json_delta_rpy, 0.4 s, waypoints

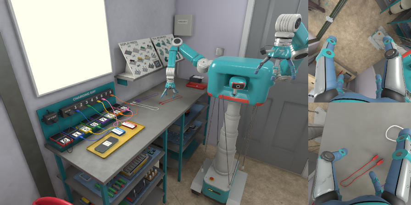R 189 -498 104, 0 -1 -100, -31 -95 1, 76, tips 0 -45 123, 96 0 108, 0 45 123, -95 0 110. L 532 219 490, 1 -1 -100, 0 -100 1, 126, tips 0 73 123, 73 0 123, 0 -73 123, -73 0 123. Base. Camera 1515 219 741, -75 -50 -42, -55 84 -2

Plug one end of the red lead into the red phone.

{"right": {"position": {"x": 5.0, "y": -0.1, "z": -1.1}, "rotation": {"roll": 0.0, "pitch": 0.3, "yaw": 0.0}, "thumb": {"thumb_x": 0.0, "thumb_y": 0.1, "thumb_z": 0.2}, "index": {"index_x": -0.6, "index_y": 0.0, "index_z": 0.6}, "middle": {"middle_x": 0.0, "middle_y": 0.6, "middle_z": -0.2}, "ring": {"ring_x": -2.2, "ring_y": 0.0, "ring_z": -2.2}}, "left": {"position": {"x": 7.1, "y": -0.1, "z": -3.1}, "rotation": {"roll": 0.0, "pitch": 0.3, "yaw": 0.0}, "middle": {"middle_x": 0.0, "middle_y": -0.1, "middle_z": 0.0}}, "base": {"forward": -16.9, "left": -0.1, "turn_left": -0.3}}
